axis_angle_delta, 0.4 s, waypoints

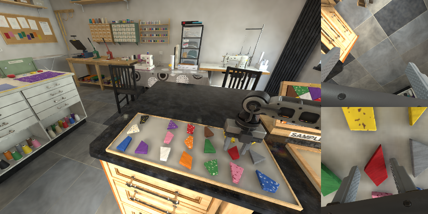R 304 -428 30, 1 0 -100, -66 -75 0, 50. L 218 263 433, 0 0 -100, 0 100 0, 110. Base. Head -23 31. Camera 123 -35 412, 79 -34 -51, -39 -92 0

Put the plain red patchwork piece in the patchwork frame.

right position: 0.0 0.0 -0.2
left position: 0.0 0.0 0.0
